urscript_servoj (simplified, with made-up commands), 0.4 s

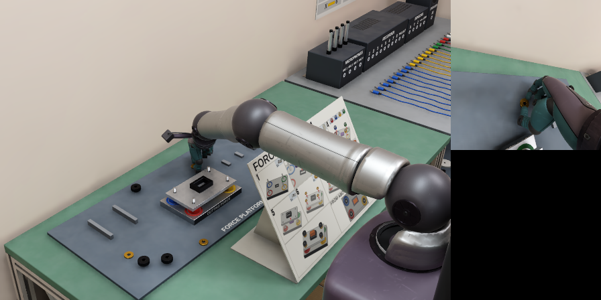R joints 2 88 -40 42 33 24 20, 774 -233 9, 1 -1 -100, 76 -65 2, 8, tips 18 30 106, 18 63 108, 6 44 68, -10 40 61, -21 39 55. Torso joints 774. Base. Camera -164 821 951, 52 -67 -53, -78 -62 1
servoj([0.0302, 1.5278, -0.6945, 0.7326, 0.5733, 0.4201, 0.3515])
rq_move(234)
set_thumb([0.018, 0.030, 0.106])
set_index([0.018, 0.063, 0.108])
set_middle([0.006, 0.044, 0.068])
set_ring([-0.010, 0.040, 0.061])
set_little([-0.021, 0.039, 0.055])
set_torso([0.774])
set_base([0.000, 0.000, 0.0000])

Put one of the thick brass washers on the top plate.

servoj([-0.0395, 1.4166, -0.7556, 0.8547, 0.5622, 0.4773, 0.4341])
rq_move(255)
set_thumb([0.018, 0.033, 0.105])
set_index([0.019, 0.057, 0.105])
set_middle([0.006, 0.045, 0.064])
set_ring([-0.010, 0.042, 0.057])
set_little([-0.021, 0.041, 0.052])
